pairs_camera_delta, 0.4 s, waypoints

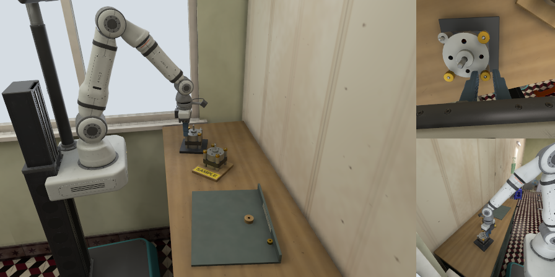R -101 -30 1392, 1 88 48, -3 48 -87, 23. Camera 735, -1 -88 -48

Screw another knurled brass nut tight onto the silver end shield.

position x=+0 y=-1 z=-1 rotation rx=+0.1 ry=+11.1 rz=+6.0 grip=-10
